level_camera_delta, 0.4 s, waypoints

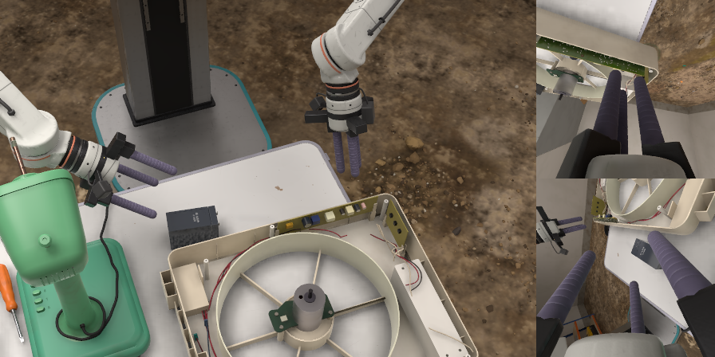R -175 1175 855, 85 52 -5, -20 24 -95, 87. L 201 1202 935, 17 89 -43, 67 22 71, 24. Camera 1353, 2 80 60, 100 -3 0

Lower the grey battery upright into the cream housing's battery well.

R549541504520488522498 L555473557482499491500
